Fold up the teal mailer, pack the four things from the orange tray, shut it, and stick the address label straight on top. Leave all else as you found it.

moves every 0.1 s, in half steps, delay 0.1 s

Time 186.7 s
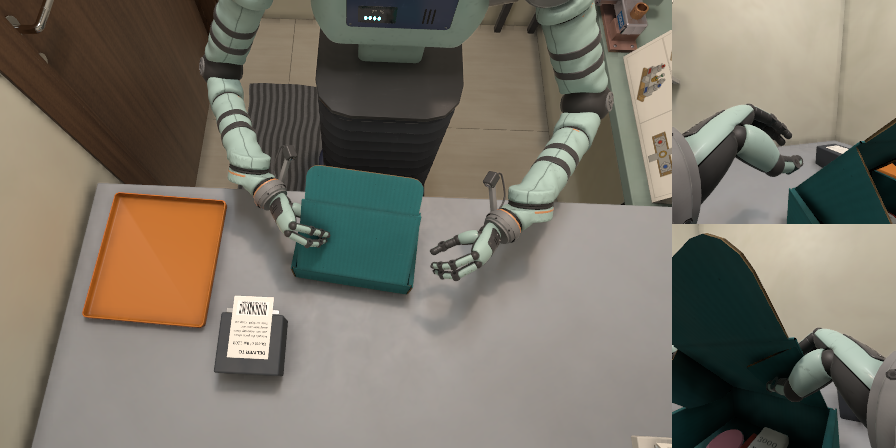C571 R491697312586539466490448415004t511520604i517536603m504539604e432707413 L541693300410540486509551585027t513480604i518441605m503441605e625698384

L490442523505518448500i500504500m500505500
L486442522505518448500t500497500i500504500m500505500
L482442523505518450500t500497500i500504500m500505500
L478446525505520450500t500497500i500504500m500505500
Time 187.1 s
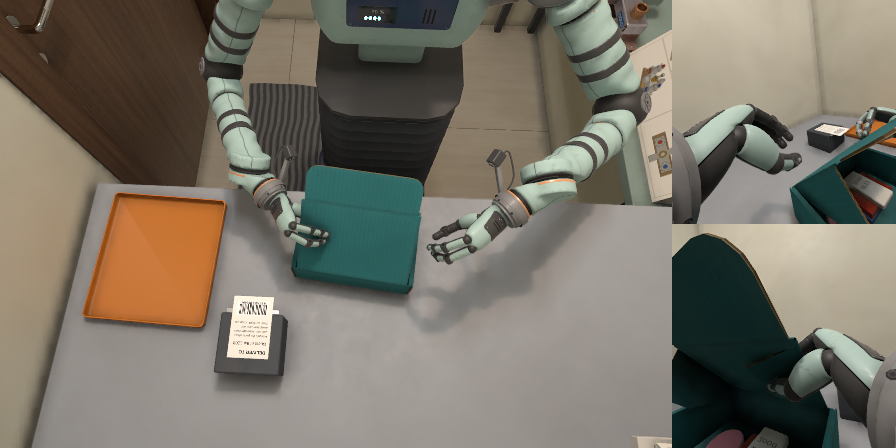C571 R491697312585539466490448415004t511520604i517536603m504539604e432707413 L539681306431573500540538583016t513476604i518447605m503448605e634678366

Rt510535484 L465452528502520452500t500497500i500504500m500505500e482412416
L450458534498518453500t500496500i500505500m500505500e460422416
L428474538491516460500i500505500m500506500
L412490540485516467500t499496500i500505500
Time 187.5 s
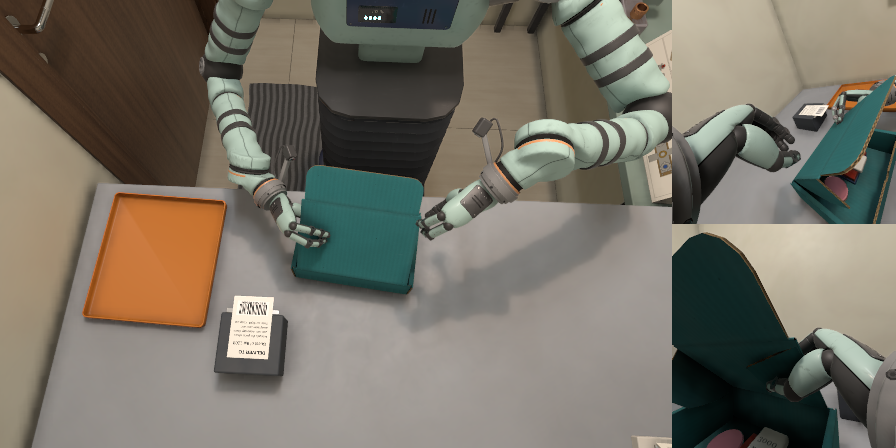C571 R491697312585539466490448415005t512520604i517536603m504538604e432706413 L531672313462592506562520576006t513472604i518452605m503454606e625661347

L402498540484514473500t499496500i500505500
L402502538484512477500t500496501i500504500
L409502535483512481500t500496501
L419502533485512483500t500495500e408486470
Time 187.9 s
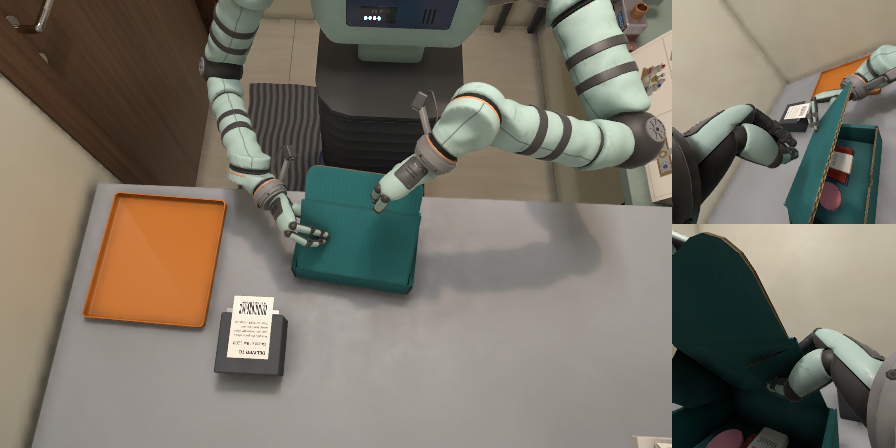C571 R491697312585539466490448415005t512520604i517536603m504539604e432706413 L510673321482598497573516567000t513468605i518457606m503458606e604655335

L447500523490508490500t501490496i499507497m500503498
L474498512495504495500t501487495i499509497m500504498
L491498505t503480490i498514493m501507496
Lt503482492i498512494m501505497
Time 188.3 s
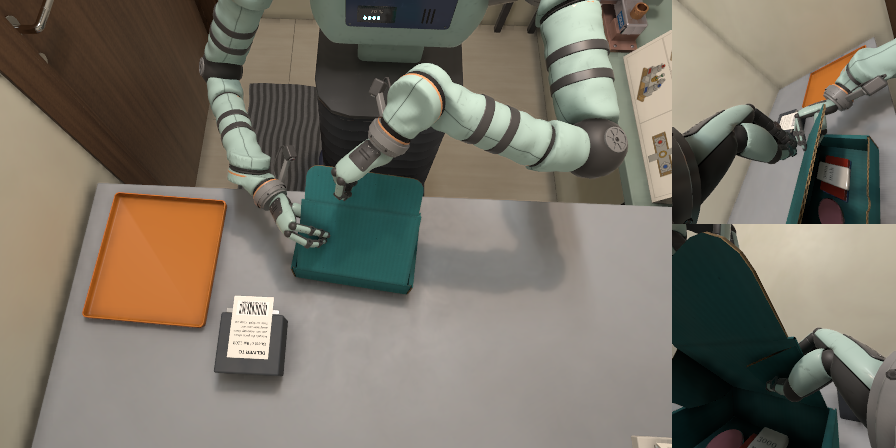C571 R491697312585539466490448415005t512520604i517536603m504539604e432706413 L500673325489599491577514562000t512464604i518459605m503459605e594653333

L500498500t502492497i499506498m500502499
Lt501500500i499501500m499500501
L501500504m499500500
R500506502504504501500 L506510521500506500500t500500499i500501499
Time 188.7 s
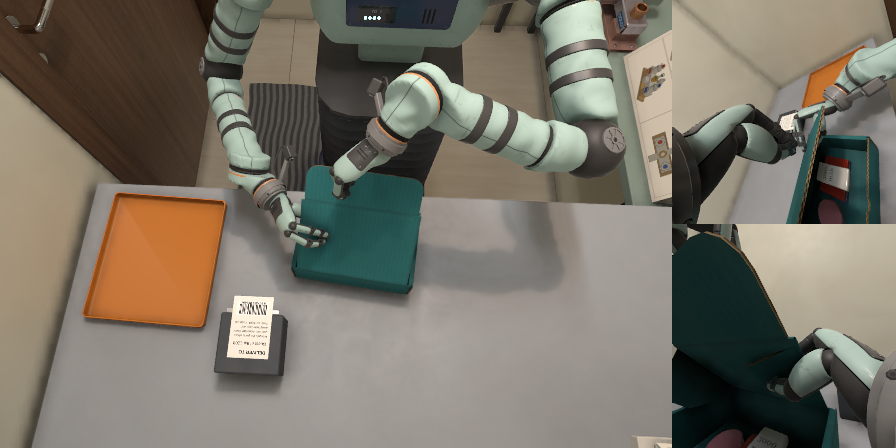C571 R491697312585539466490448415005t512520604i517536603m504539604e432706413 L500673326489599491577514562000t512464604i518458606m503459605e594653333

R502502502504510501500 L511522541500510500500
R502502502504508503500 L511526542497508504500t501498499i500502499
R501504504 L510530538494504509500t501498499m501500500
R501504504502502500500 L508536534492500513500t503492497i499507497m501506498
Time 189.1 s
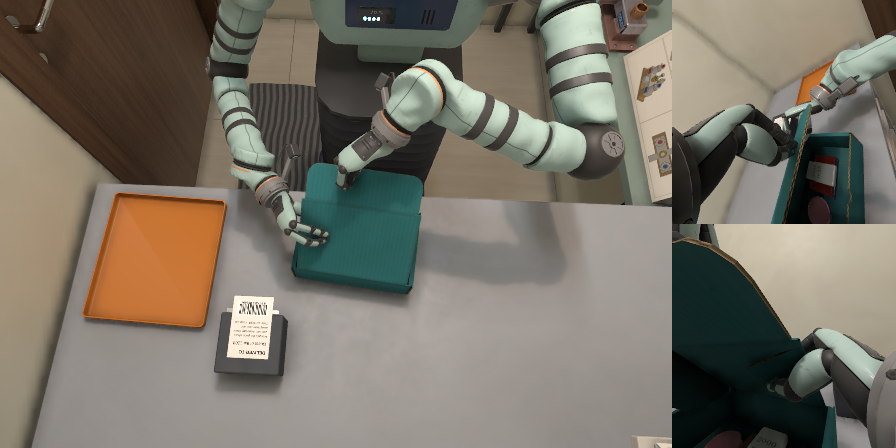C571 R491698312584540462486448416005t511520604i517535603m503538604e435708415 L502678333486598490580517558000t510463603i518459605m503458605e597658334

L509540528491500515500t503495499i499504499m501503499
R502504502502500502500 L508542524489500514500t503494498
R501504504 L505544517489500514500t503494499i499503499m501504498
L504544511489500514500t503491498i499505498
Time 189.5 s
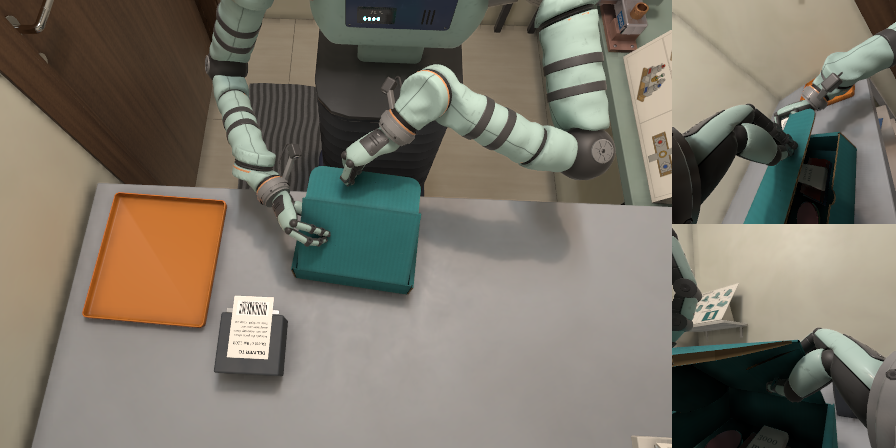C571 R491698312584538461485446417005t511520604i517535603m503539605e434708416 L503688338474595481577532555000t510463603i518461605m503458605e602673342

R502504502503500505500t512535484m503478482 L503544505489500514500t503490497i499506498m500505498
R501504504 L502542498489500514500t503493497i499504498m500504498
R501506504504500503500 L503542492489500514500t503496499i499502499m500503499
R501506504504500503500 L502538486489500514500t503495498i498504498
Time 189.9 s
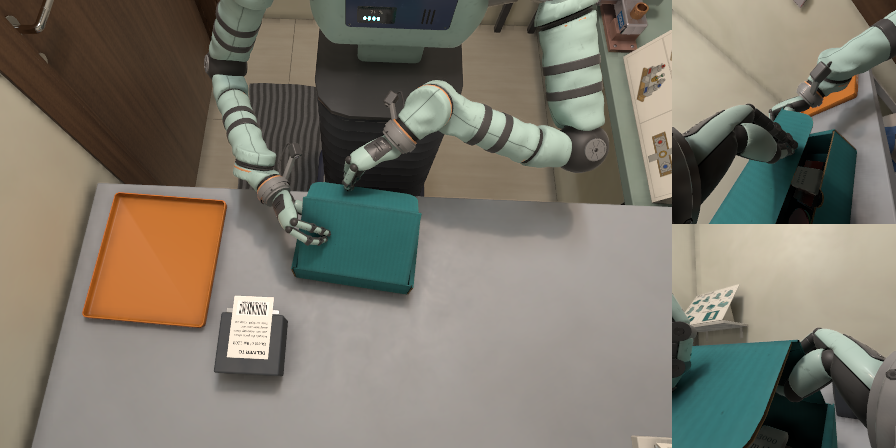C571 R491698313584538460485445418005t511520604i517535603m504539604e434707417 L503696337464589474573545552000t511462603i519460605m503459605e608683351

R501508504 L501534482489500514500t503486494i498510495m501505497
R501510506504500503500 L501530484492500511500t503488495i499509496m501504498
R501512506502500502500 L502524490t502498499i500502499m500501499
R501514508501498504500 L501520496t501501500i499499500m499500500
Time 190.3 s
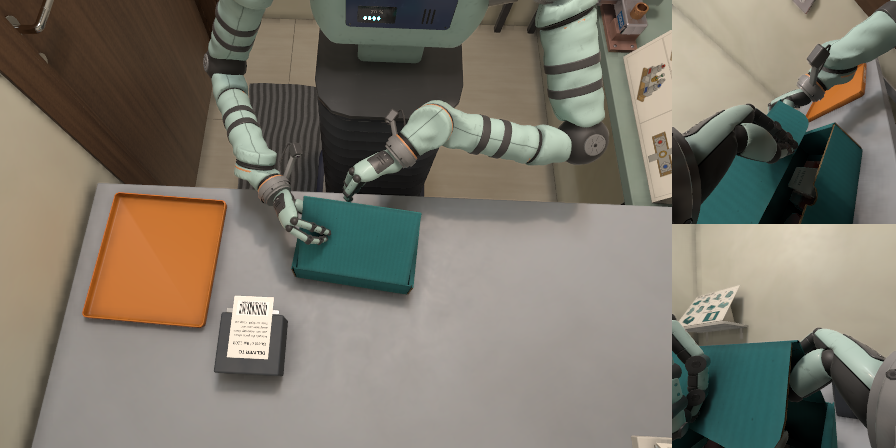C571 R491699313583537459485444419005t511520604i517536603m504540605e433707417 L503702335457585469569553549000t511461603i519460605m504459605e611687356

R502518511501498504500 L502518500t501501500i499500500
R502522513499500504500i498488493 L502520502i500501500
R502526513499500504500e494498511 L502520502
R502530511501498504500e504502513 L504518503t501500499
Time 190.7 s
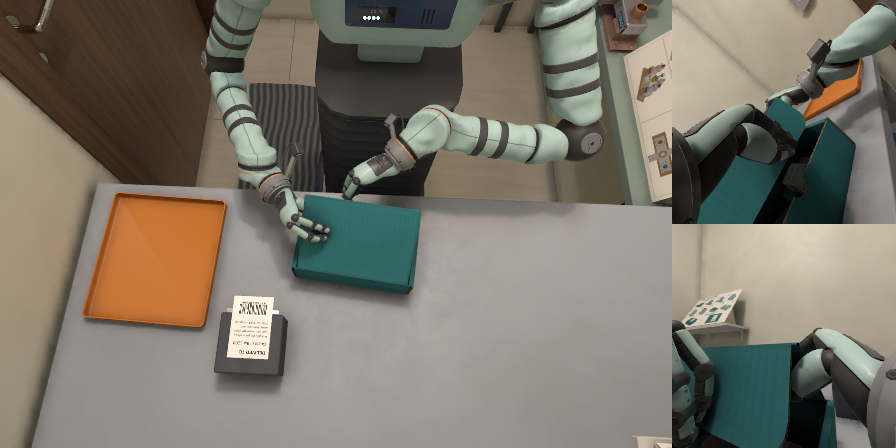C571 R491701315583535457485439422005t511521604i517537603m504541605e433707419 L502706336457585469569553549000t511463603i519458605m503459605e612689359

R502532511501498504500e514506515 L504516503
R503528507t506533485i497480487m501483491 L504510501
L502500500
R502520500 L504488513503500496500m500499501
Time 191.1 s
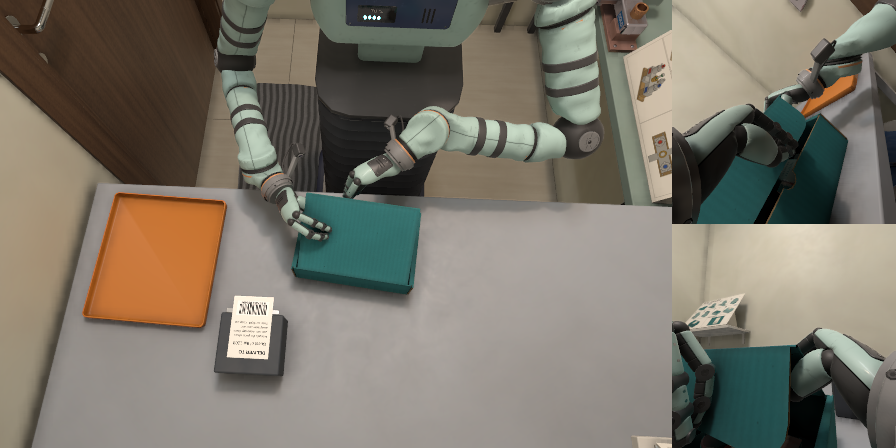C571 R492703317583534456485437424005t510524603i518538604m504544607e438709422 L503709337457585469569553549000t511464603i519459605m503460604e612691360

Ri497478486m501480489 L506476525508500491500
L502452514516498480500e472468453
L497434493522498469500
L500440474522500469500
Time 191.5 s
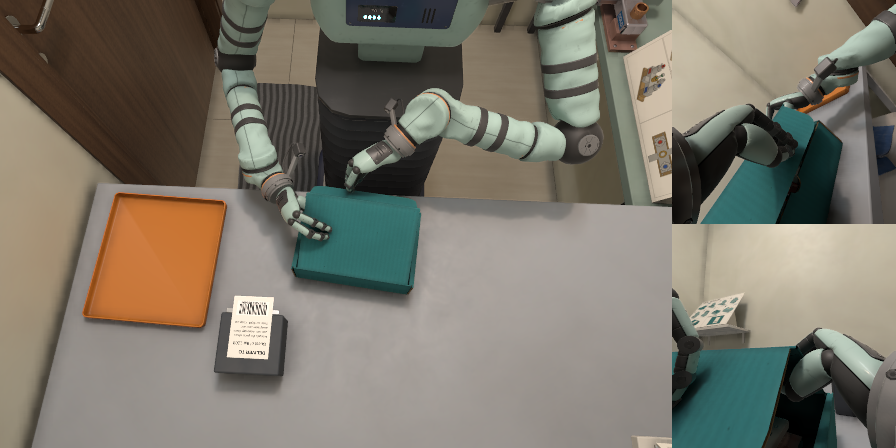C571 R492703317583534456485437424005t509524603i518538604m504544607e438709422 L504700340470593478575537555000t511464603i519459605m503459605e606684351

L507454461516502476500
L513474447508502487500
Rt508530486m501479488 L516492440
L518506442
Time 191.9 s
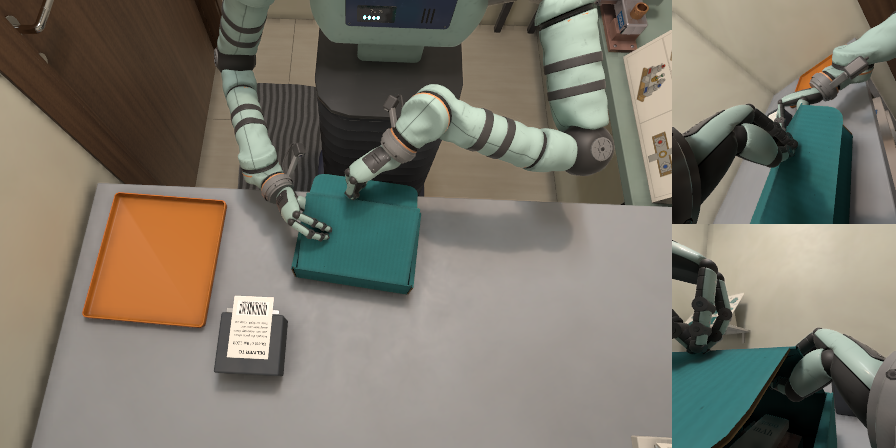C571 R491703317583534455485437424005t509524603i518538604m504545607e439709422 L506694331480597486579524556000t512464603i519459605m503461604e605673343

L516518454
Rm502478486 L510528475500498500500t501487494i499509495m500504497
L506530499t502485493i498513494m501509496
L503524509t502491497i497509496m501506498
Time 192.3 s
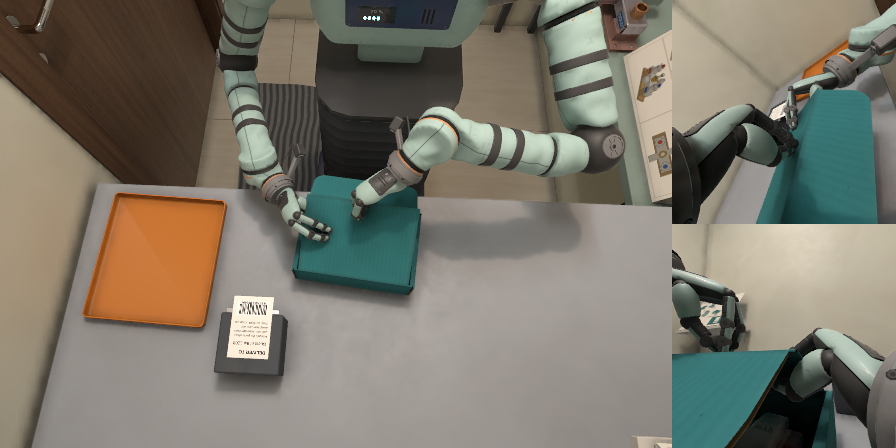C571 R492704317583532455484436425005t508525602i517538604m504545608e441710423 L508697325480597486578525557000t512459601i519459605m502460605e608674345

Lt501499500i499506498m501504499
L504516503t502500501i501505498m502503499
Lt502499501i499504499m501500499
Rt512530487m502477486
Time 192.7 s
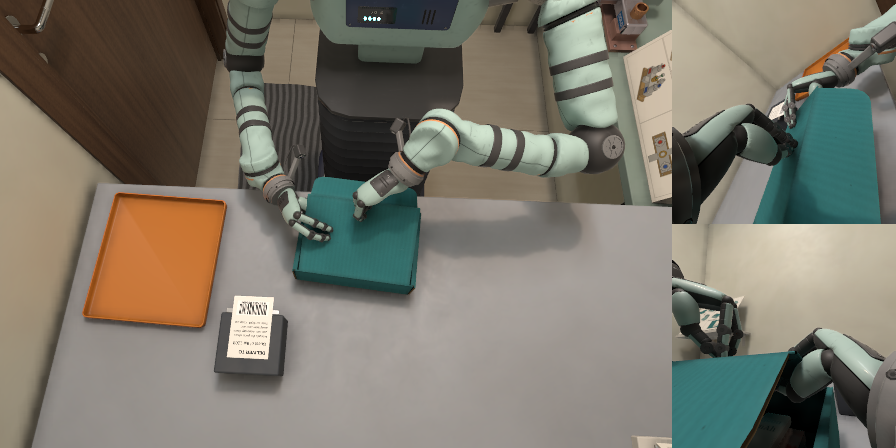C571 R492703317584531455483436425004t507524602i517537604m503545608e443711423 L508698325480597485578525557000t511461602i519459605m503460606e609674345

L499510506t502497500i498504498m501501498
L500496498i498505498
L504480490500498498500t502494498i498508497m501504498
R498506498508498510500 L505462495500496500500t502496498i499510496m500506498
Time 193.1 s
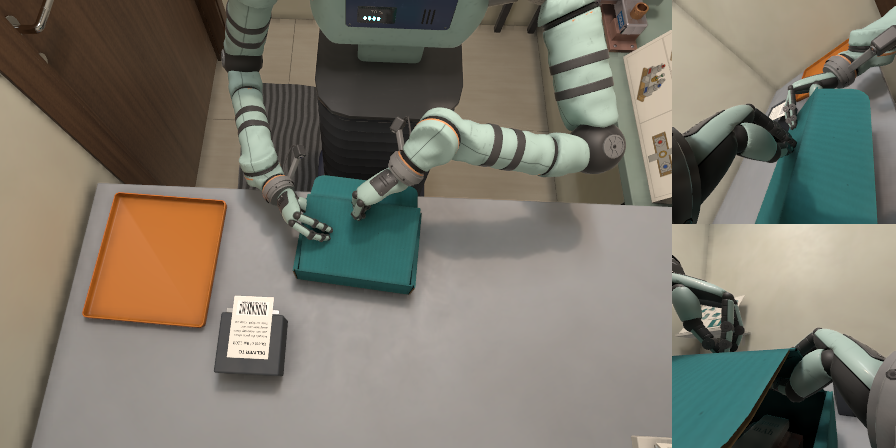C571 R492703316584532456484437424004t509524603i517538604m504544608e440710422 L508696324481597486578524558000t511459603i518457606m504458605e608673344

R501504496503498509500 L505448509t502498499i499507497m500503498
R501500496501498508500 L501458531498500502500i499506498m500502498
R501498494499498508500t510531485 L494474546495500505500t502495498i499506497m500503498
R501494494499498506500 L489498553494500509500t503494498i499508497
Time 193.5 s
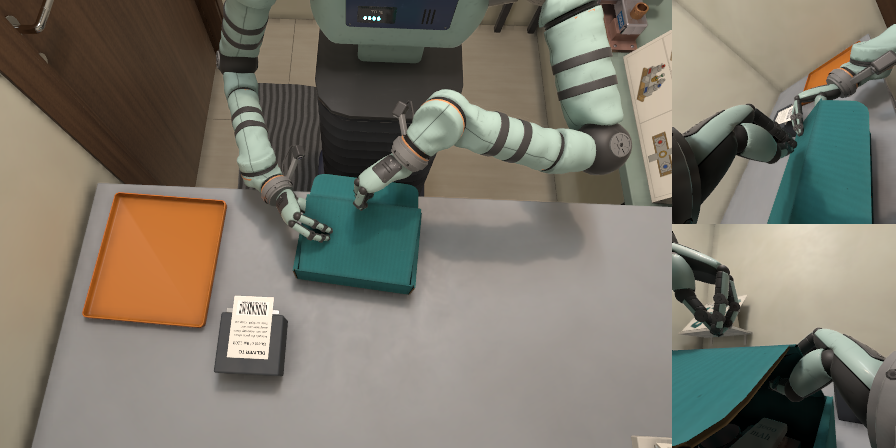C571 R492702315583534456488434426004t510523603i517537604m504542607e439710421 L508687329478596484577527558000t511460602i518458605m503458605e607670342

R501494494497498504500 L486516556492500511500t503493498i499509497m501504498
R501496496 L486522558492500511500t503492497
Rt509533485i497480487m502483489 L489524555492500511500t502501501i499503499m501501499
R502500500 L491534527492500509500t501505501i500499501m499500500e505536529
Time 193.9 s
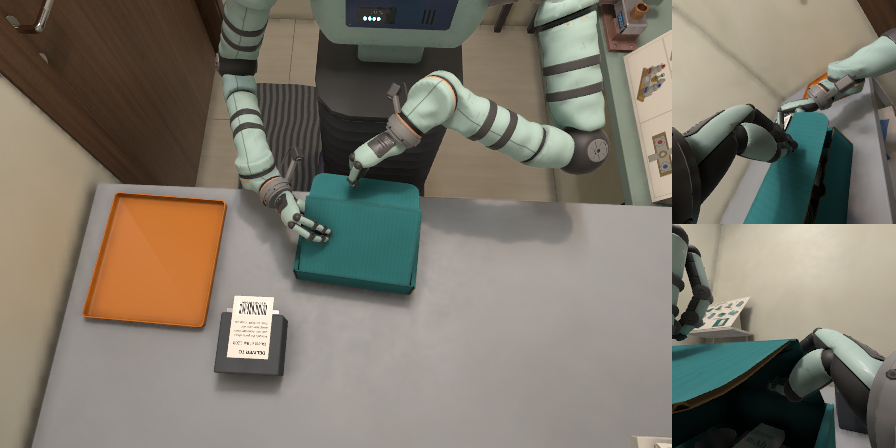C571 R492701315583534457489433427004t511522603i517537604m503540606e439710420 L505692341471593478574537556000t511460603i518460605m504458605e605682349

L496542497494500509500m499500500
R502500498502500500500 L499538482492500511500t501503500i501500500
R502498498504502501500 L501530480490500512500t501501500i501501500m500501500
L501526480489500514500
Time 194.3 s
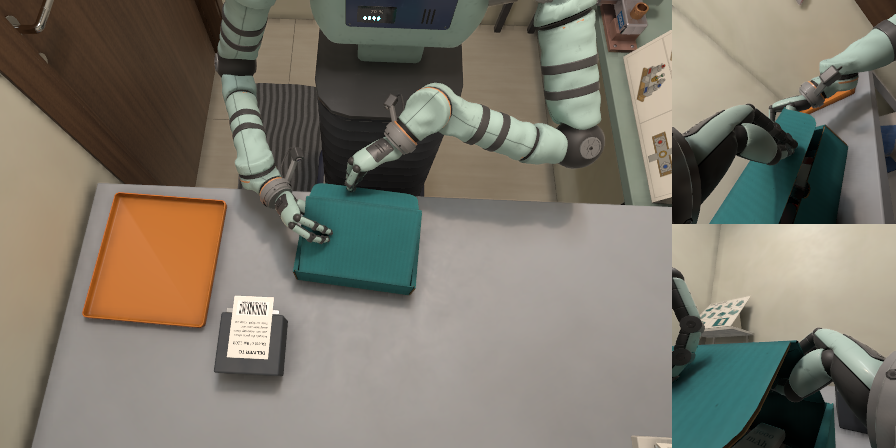C571 R492701314583535457489434426004t510522603i517537604m503541606e438709419 L504700338463589472571546554000t511461602i519459605m503459605e609686354

R500498500502500500500 L499524480489500514500t500501500
R500498502 L499516482m500499500
L501510484
R501504506496500501500 L501510492t500501500
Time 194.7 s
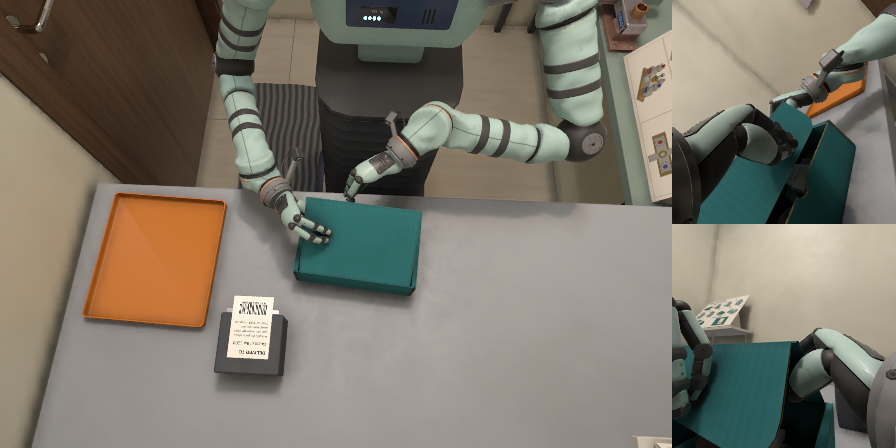C571 R492701314583535457489434426004t510522603i517537604m503541607e438709419 L503704334458585468568553551000t511462602i520459605m503459605e612688358

R503508509487500502500 L500514500
R502512511483500503500 L502516502t500502500
R502514513483500503500 L501514504500500500500
R502516513481500503500m502482488e540510513 L501514504m499498501
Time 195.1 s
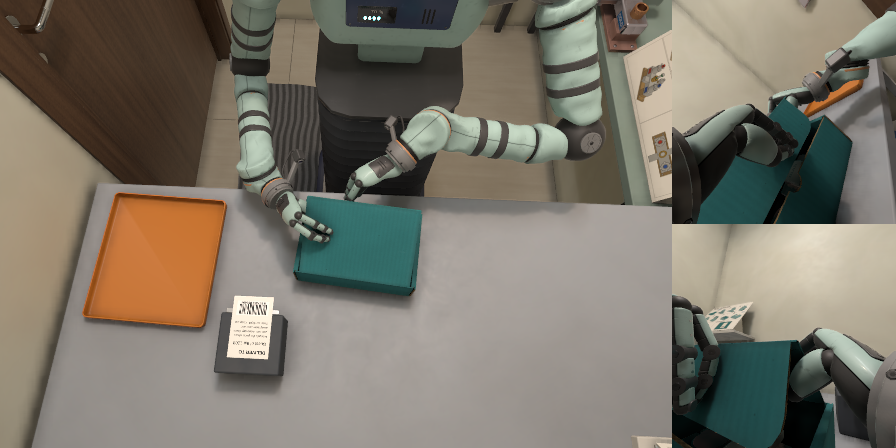C571 R492703315583531453490426433004t510522603i517537604m503541607e446712421 L503707335458585468568553551000t511462602i520459605m503460605e612690359

R502518513481500503500e529506509 L501512504i500499500
R500514510487500502500e515502507 L502506502i500499500
Li500499500
Rt508531486i497478486m502480487 Lt501501500
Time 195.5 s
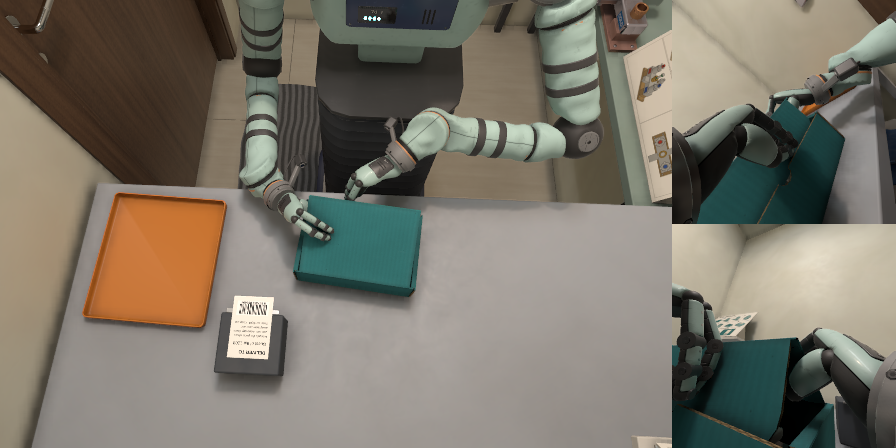C571 R492705317582526450491419443004t511523603i518538604m503542607e453713423 L504710336458585468568553551000t511463602i520459605m503461605e612691361

hold
Li500501500
Lt500501500
L500490498
L501472506505500495500
L504452513510500488500e486474463
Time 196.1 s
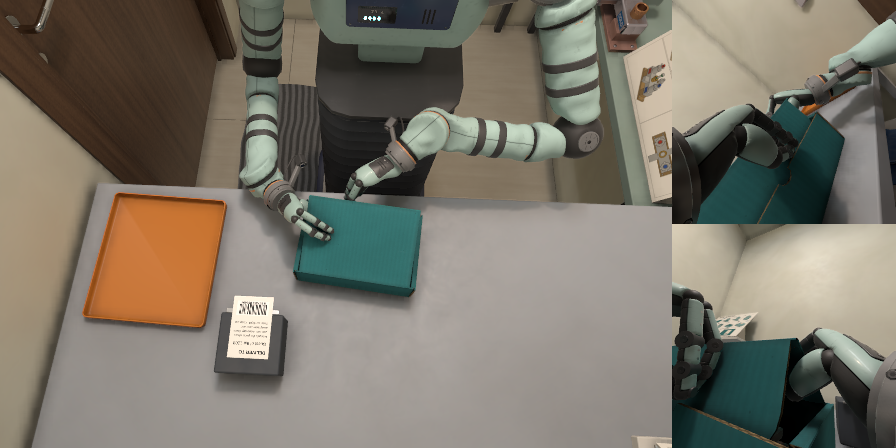C571 R492705317582526450491419443004t510523603i517538604m503542607e453713423 L504710336458585468568553551000t512463601i520458605m503461604e612691361

L501436508518500479500e468454438
L496430497524500470500e453434421
R500500502 L499440480521500471500
L506458465514500480500
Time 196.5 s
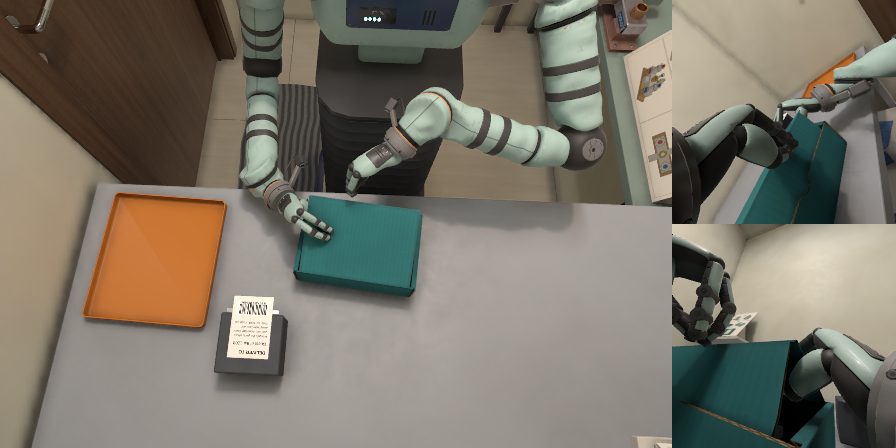C571 R492705317582527450491419443004t510523603i517538604m503541607e453713423 L504698337471594479575535557000t511463601i520459605m502458605e606682349

L514478452508500489500i499501500
L518494444t501500501
L517506450m500501500
L515516462m501501500
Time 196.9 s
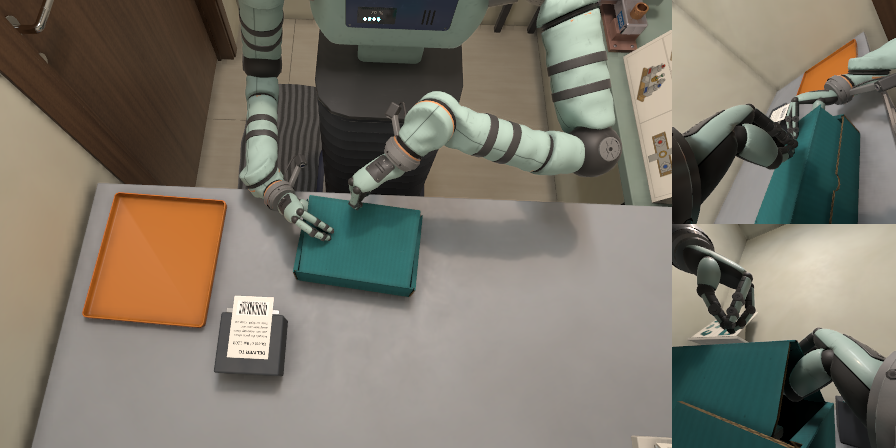C571 R492705317582527450491419442004t510523603i517537604m503541607e453713423 L507693327481597486578524559000t511464602i519459605m502458606e606672342

L509522485i500501500
L503524505
L501516508m500501499
Lm500501499
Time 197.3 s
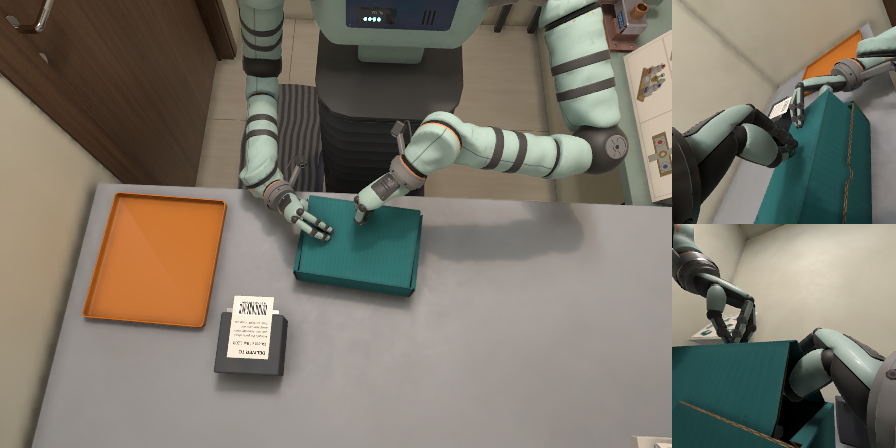C571 R492705317582527450491419442004t510523603i517538604m503541607e453713423 L509698323481597486578524558000t511464602i519459605m503458606e609674345

Lt501499500
hold
L502498502
Lm501502499
Rt505517495i499489494m501489494
Rt501500500i500499500m500499500
Rt500499500i500501500m500501500
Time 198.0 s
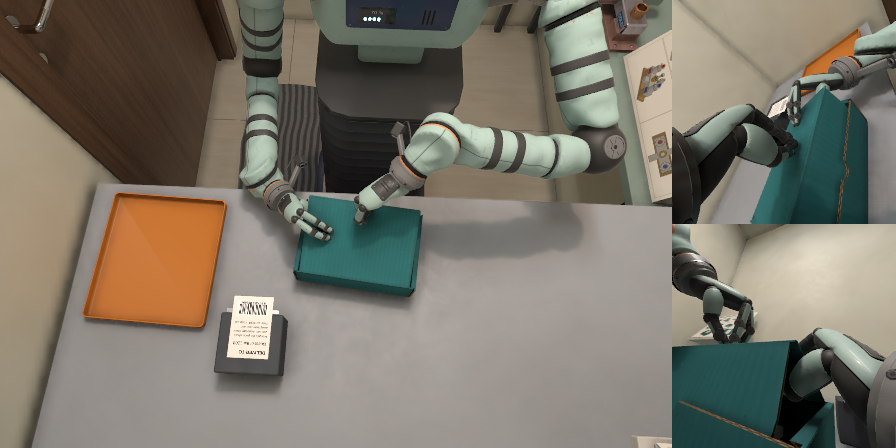C571 R492705317582527450491419442006t510522604i517539604m503542607e453713423 L509699323481597486577524558000t512463602i519459605m504458605e609674345

Rt500499500i500501500m500501500
Rt500499499i500503500m500502499
Rt500498499i500503500m500502499
Rt502494500i501516500m500512498
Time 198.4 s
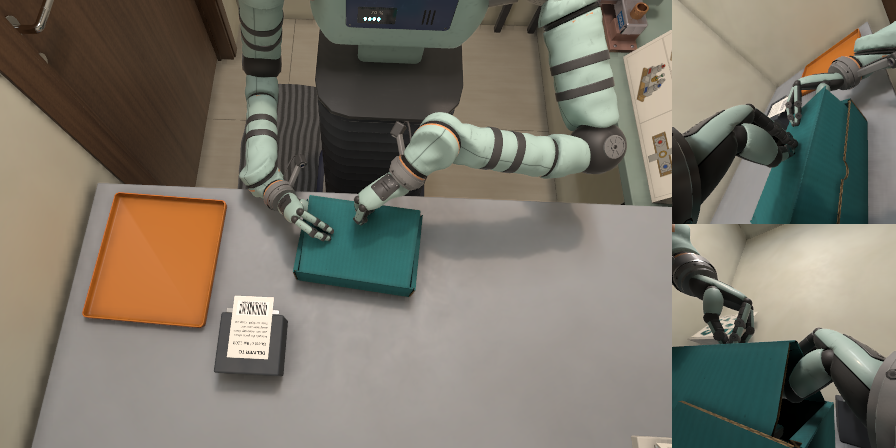C571 R492705317582527450491419442011t509519603i517540605m503545607e453713423 L509699323481597486577524558000t512463602i519459605m504458605e609674345

Rt503490501i501525499m500518498
Rt504491501i500525496m500515499
Rt504493501i500512499m500507500
R502496502i500501501
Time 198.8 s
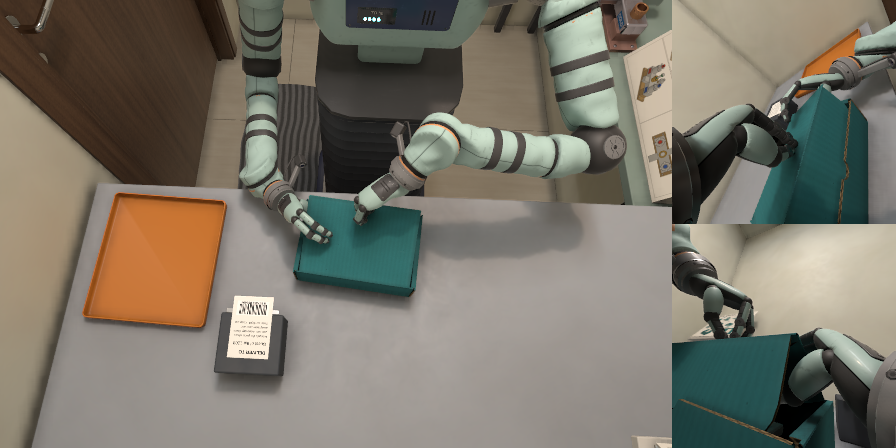C571 R492706317582527450491419442042t513508604i518565603m503561605e453713423 L509699323481597486577524558000t512463602i519459605m504458605e609674345

Rt502500500i500496502
Rt502502500
Rt501504501
Rt501504501
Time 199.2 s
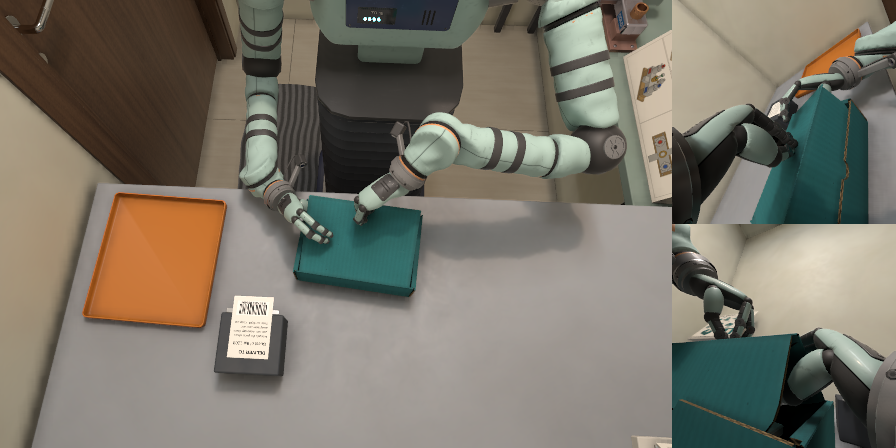C571 R492705317582527450491419442042t514507604i518561605m503561605e453713423 L509699323481597486577524558000t512463602i519459605m504458605e609674345

Rt500505500
Rt500505500
Lt501499500
hold
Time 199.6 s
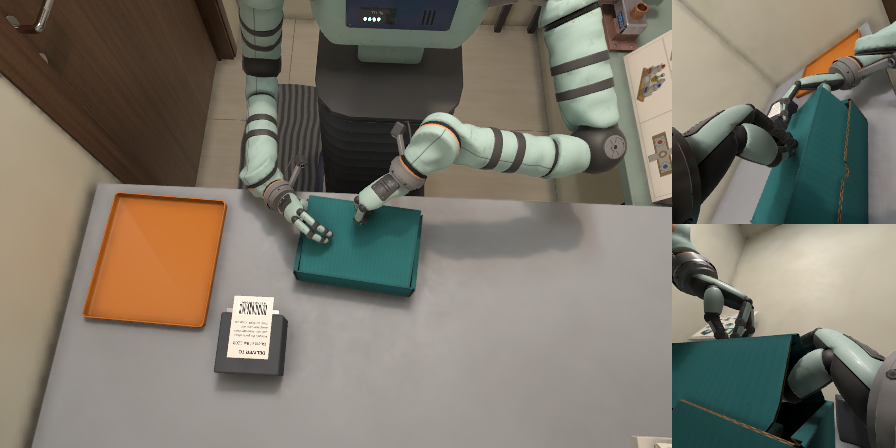C571 R492705317582527450491419442038t514511605i518561605m503561605e453713423 L509699323481597486577524558000t512463602i519459605m504458605e609674345

Rt499503499
Rt499503499
Rt499503499
hold
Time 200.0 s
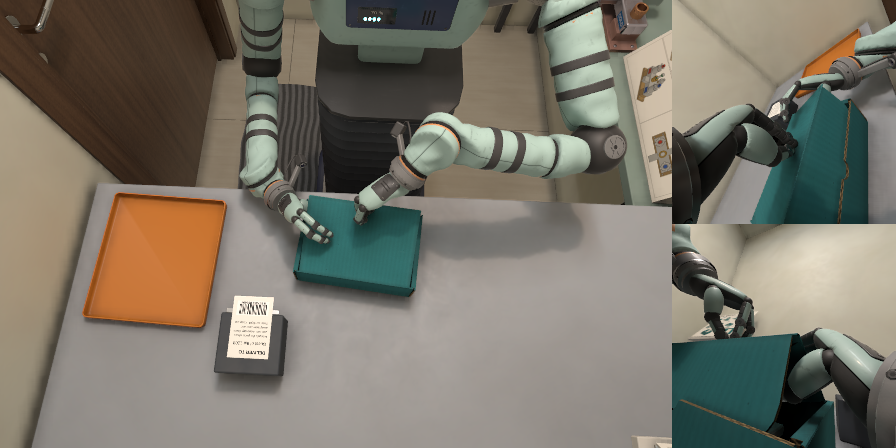C571 R492705317582527450491419442036t513512604i518561605m503561605e453713423 L509699323481597486577524558000t512463602i520458605m504458605e609674345

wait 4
Rt499502500
hold
hold
hold
Rt500501501
hold
Rt500501500
hold
hold
hold
Rt501500500
hold
hold
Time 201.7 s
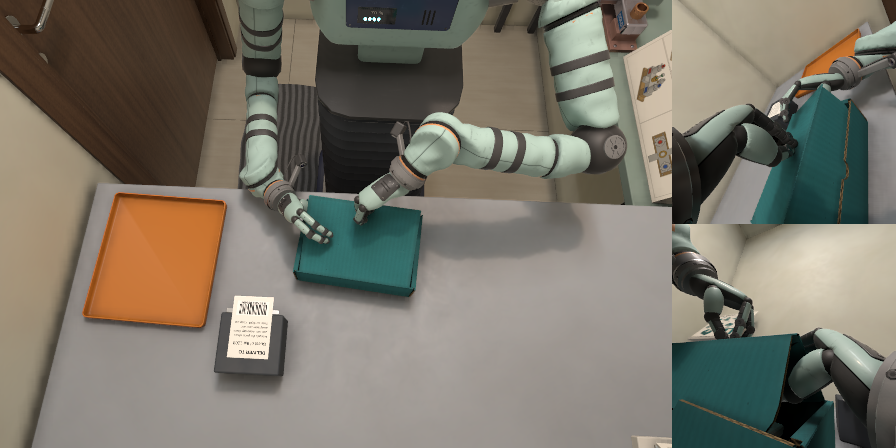C571 R492705317582527450491419442037t512512605i518561605m503561605e453713423 L509699323481597486577524558000t512463602i520458605m504458605e609674345

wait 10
Rt501500500
R500496502
R487494504
R466494506
R452494510
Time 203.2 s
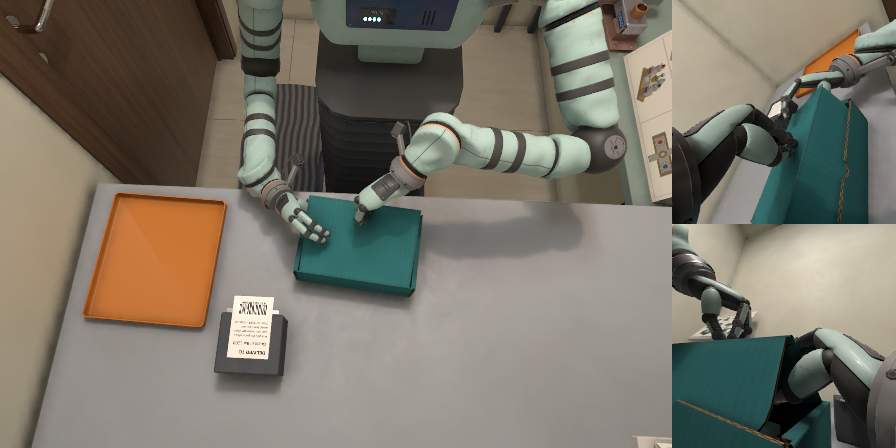C571 R489705317582527450491419442037t513511605i518561605m503561605e451713424 L509699323481597486577524558000t512463602i520458605m504458605e609674345

R445496511
R444494509
R442490508t500501500
R441484510t500502500 L501508506
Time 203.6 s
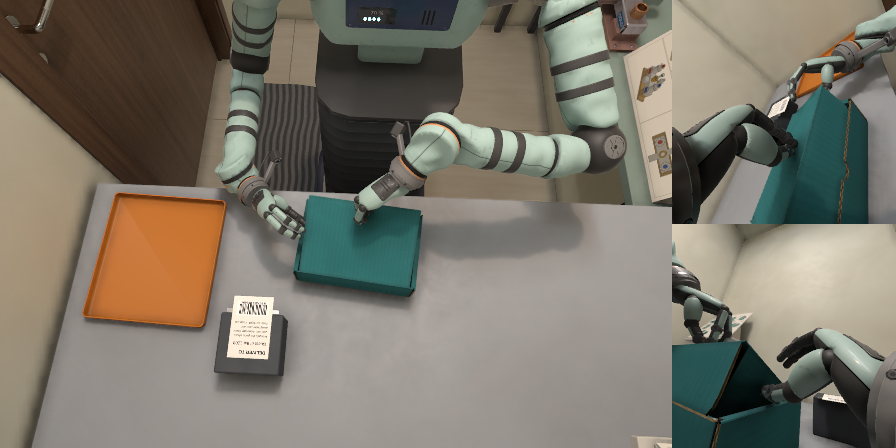C571 R476704319582527450491419442037t513512605i518561605m503561605e444711425 L509699323481597486577524558000t512463602i520458605m504458605e609674345

R441472512t499503500 L502524511
R452470510t499504500 L502532514
R471480505t500505500 L502534513t501496498i499505498m500503498
R487490502t500504500 L502534511t501500499i499502499m500502499
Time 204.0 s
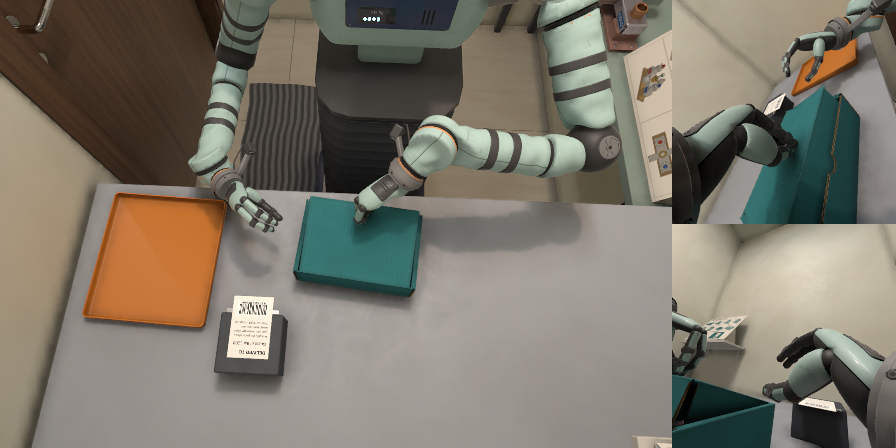C571 R466699321582527450492419442033t513515605i518561605m503561605e438709427 L509705325481597486577524558000t512463602i520459605m503458605e610678348

R498494502 L503530509t501500500
L501526504t502495499i499504499m500503499
L501522504t503485494i498511495m501506497
L501514504t503483493i498512494m501506496
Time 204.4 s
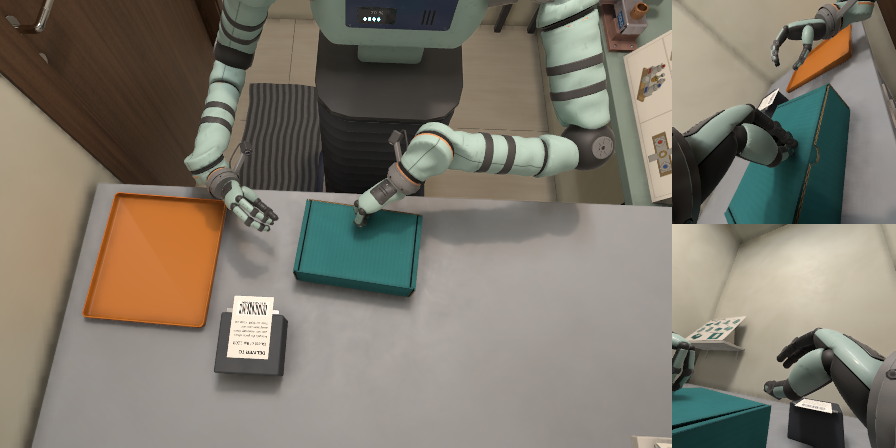C571 R465699321582527450491419442031t513518605i518561605m503561605e438709427 L509711326481597486578524558000t512462602i520459605m503459605e610681350

Lt503481491i496512494m501508495
Lt504480489i497513493m500509495
Lt506476487i500517491m500511495
Lt507473484i499519489m498513493
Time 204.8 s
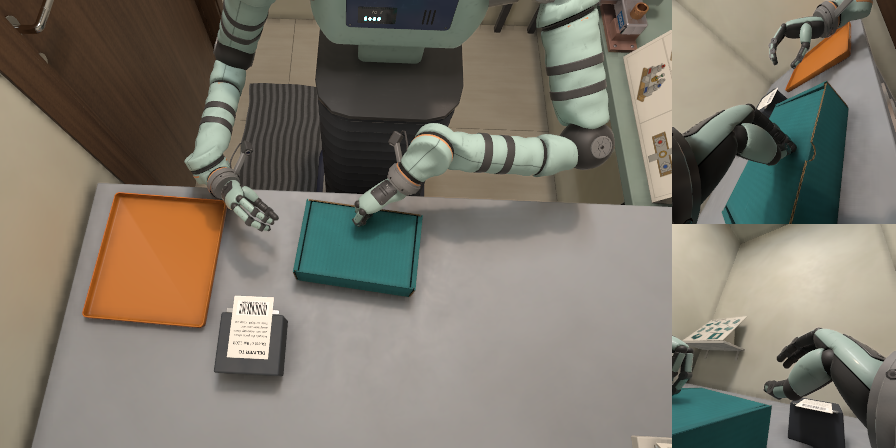C571 R465699321582527450491419442031t513518605i518561605m503561605e438709427 L510712326481597485577524558000t510460602i516463604m506457605e610682351

L500504500t508470481i498520487m499514492
Lt506476485i499515491m501511494
R500498500 Lt503488494i500507497m500506498
Lt502491495i501505498m500505498
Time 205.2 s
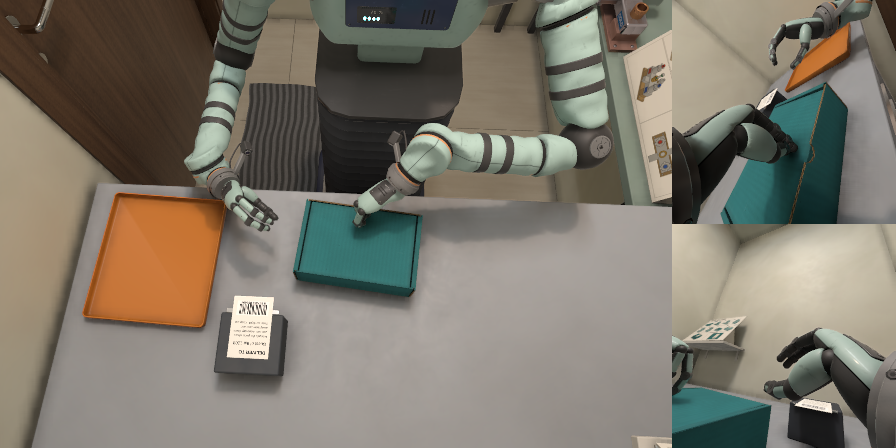C571 R465699321582527450491419442031t513518605i518561605m503561605e438709426 L509712327480597485578524558000t509459602i516463604m503458605e610682351

Lt502498498i503500500m500502500
Lt502503500i504497501m500501500
Lt500503500m500500501
R501496496502502502500t500499500i500501500 L504496499i501496501
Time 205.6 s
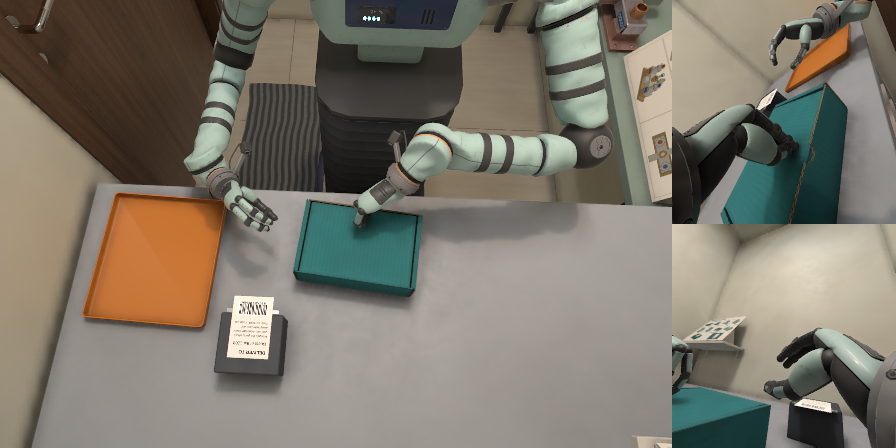C571 R465699321582527450491419442031t513518605i518561605m503561605e438709426 L509712326480597485578524558000t511461601i519463604m503458605e610682351

R497490473506512513500 L505460495t499507501i502492503m499494502
R491484448508524524500e459484477 L506422487500502498500t499517502i503482505m499487502
R489484437509530528500 L515424460503508494500t499523502i503474504m499480502
R489488437511530528500 L524450433506512491500t501518501i501481501m500483500
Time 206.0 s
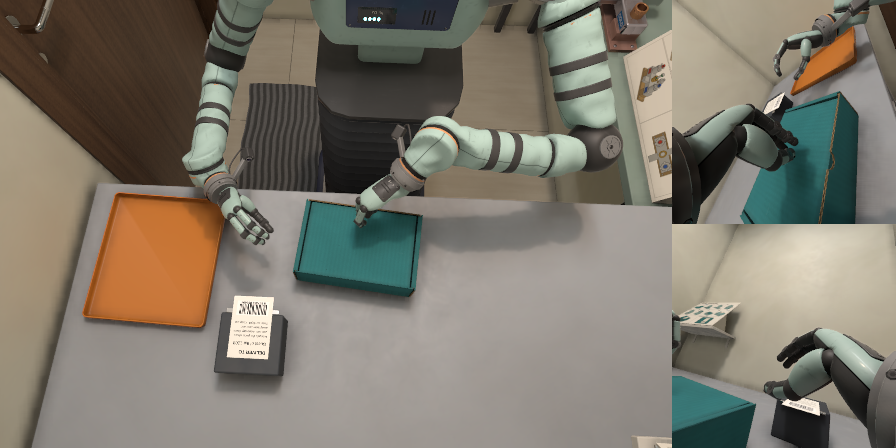C571 R463698312572539443494421439032t513517605i518562605m503561605e433707424 L510702324482597486579523557008t510471603i521452607m502449607e610677347

R491488446508526526500 L524470429506512491500m501490498
R500486455504520521500e364382428 L523482439506510491500i499493498m501497498
R498488463503518517500e366348408 L522488445506508491500t501501500i498498498
R483496457506522521500 L524490433506510491500t501500501i497500499
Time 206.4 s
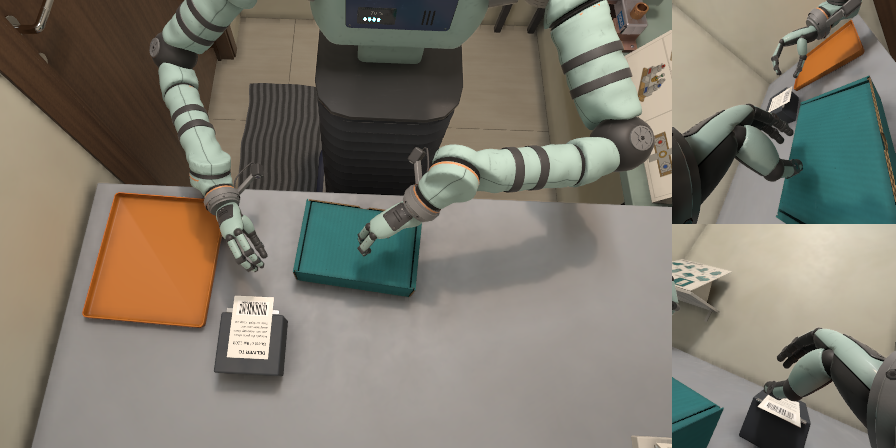C571 R461697299551554433496424435032t513517605i518562605m503561605e404683407 L516697307489599493585513551036t511485603i521436607m503437606e612661340

R481492444510528526500 L530490418506512489500
R484494438511530528500 L533488412506514489500m501500500
R489494443511528528500 L533488416506514489500
R493492458509520520500 L525490439504510490500t501499500i499500499m501501499
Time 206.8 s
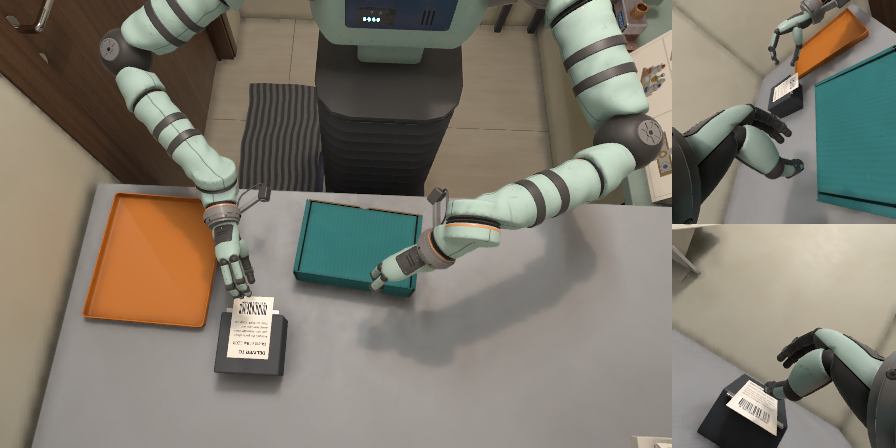C571 R456696286524566429496428431032t513517605i518562605m503561605e400666388 L523695288497600499591503542035t511484604i519437606m503437606e608653336

R498492477506512511500 L514492468501506494500
R501494494503506507500 L506494489
hold
R502496502
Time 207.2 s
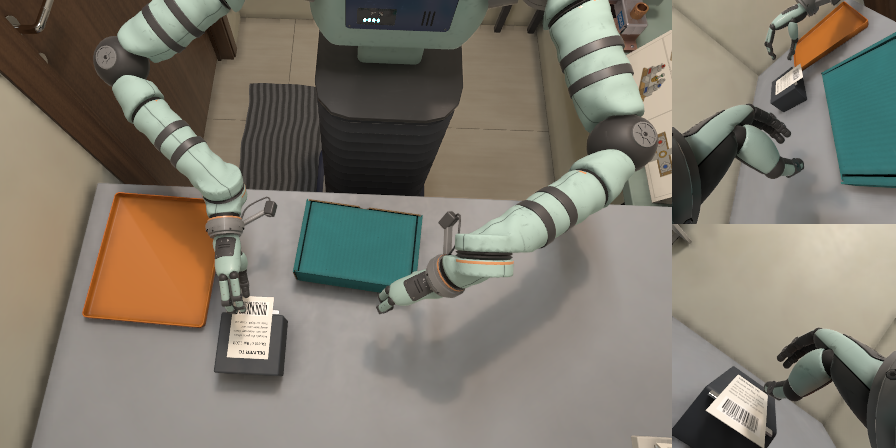C571 R456696282516570430496430429032t513517605i518562605m503561605e401664383 L524694283500600500592500540034t512484604i518437605m504438605e605652335

L502498502500500500500
hold
hold
hold
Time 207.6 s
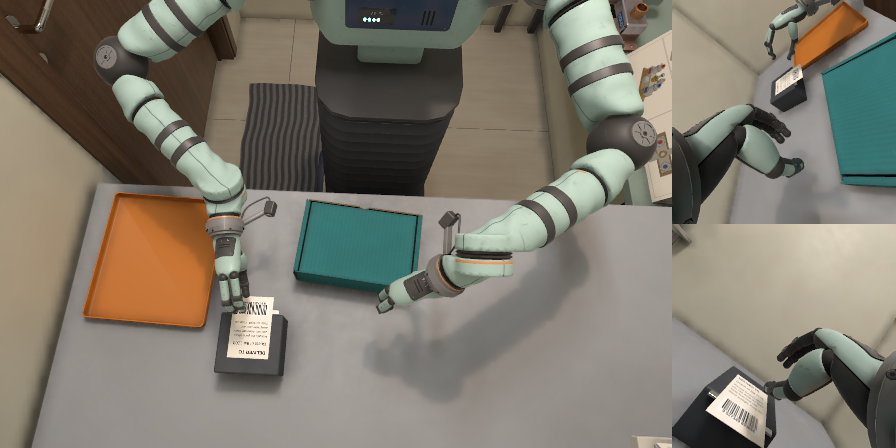C571 R456696282517570430496430429032t513517605i518562605m503561605e401664383 L524694283500600500592500540034t512484604i518437605m504438605e605652335

hold
R503494505 L505496505
hold
hold
L502496502
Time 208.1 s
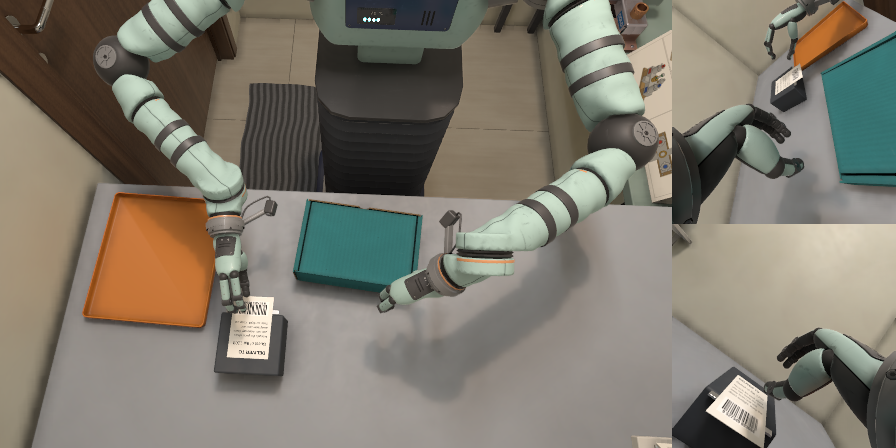C571 R456696282517570430496430429032t513517605i518562605m503561605e401664383 L525694284500600500592500540034t512484604i518437605m504438605e606652335

hold
B499500500
B490499501
B476499503
R502492511498500500500 B465499504
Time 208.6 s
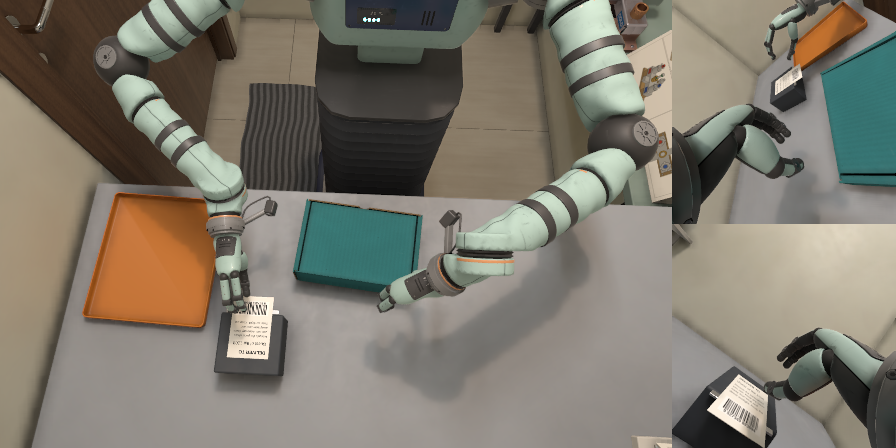C571 R456697284517570431497430429032t513517605i518562605m503561605e401663388 L525695285500600501592500540034t512484604i518437605m504438605e606652340

B462498504
B468498503
B483499501
hold
